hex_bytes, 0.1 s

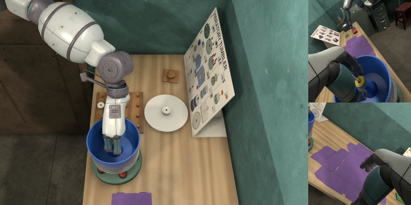R -202 891 94, 0 100 -1, 100 0 8, 119, tips 21 -14 152, 30 130 154, 6 130 154. L -97 920 466, 0 100 -1, -7 1 100, 37, tips 22 -29 153, 34 -87 155, 9 -87 154. Base. Camera 1098, 3 83 55, 100 -3 0

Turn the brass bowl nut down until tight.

8008008008008008000008008008008008008008008008008017FD7FB7F17F6666AF7800800800800800800800800800800800800
